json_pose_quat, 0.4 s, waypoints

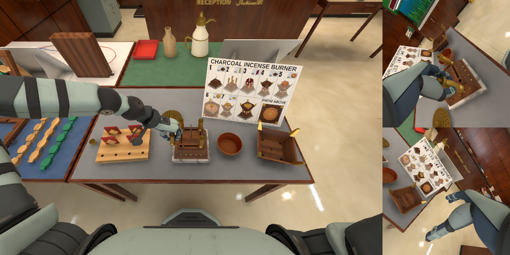R 305 -472 418, 0 0 -100, 100 0 0, 81, tips 13 -11 103, 20 89 104, 5 90 105, -9 34 55. L 419 76 157, 0 1 -100, -17 98 1, 14, tips 14 -28 103, 19 -54 105, 6 -54 105, -8 -36 47. Base. Head 0 55. Camera 125 -1 657, 57 0 -82, 0 -100 0
{"right": {"position": [0.305, -0.472, 0.418], "rotation": [0.001, -0.707, -0.707, 0.000], "gripper": 0.081, "thumb": [0.013, -0.011, 0.103], "index": [0.020, 0.089, 0.104], "middle": [0.005, 0.090, 0.105], "ring": [-0.009, 0.034, 0.055]}, "left": {"position": [0.419, 0.076, 0.157], "rotation": [0.001, -0.087, 0.996, 0.005], "gripper": 0.014, "thumb": [0.014, -0.028, 0.103], "index": [0.019, -0.054, 0.105], "middle": [0.006, -0.054, 0.105], "ring": [-0.008, -0.036, 0.047]}, "base": [0.000, 0.000, 0.000], "head": [0.002, 0.966]}

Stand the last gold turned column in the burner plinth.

{"right": {"position": [0.305, -0.473, 0.418], "thumb": [0.013, -0.010, 0.103]}, "left": {"position": [0.422, 0.043, 0.150], "rotation": [0.002, -0.087, 0.996, 0.002], "gripper": 0.000, "thumb": [0.015, -0.042, 0.098], "index": [0.018, -0.047, 0.103], "middle": [0.005, -0.047, 0.102], "ring": [-0.008, -0.035, 0.047]}, "head": [0.000, 0.965]}
